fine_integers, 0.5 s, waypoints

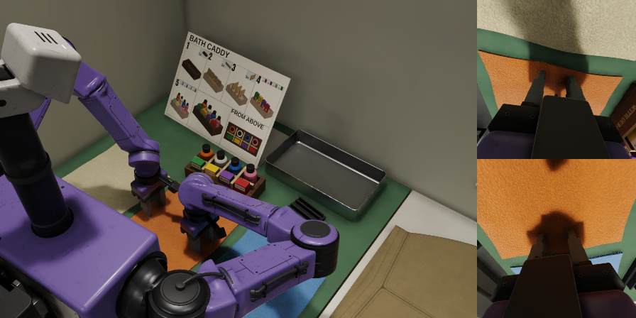R 377 -41 16, 0 0 -100, 99 -13 0, 41. L 403 148 16, 0 0 -100, 99 -13 0, 41. Base. Camera -187 -530 1062, 59 39 -70, 55 -84 0
37718,-4088,1573,23599,20666,9,4092,40251,14814,1574,-23580,-20755,29,4072,0,0,0

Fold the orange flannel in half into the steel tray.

37706,-4076,1277,23608,20667,-19,3492,40343,14866,1275,-23578,-20753,23,3472,-19,0,0
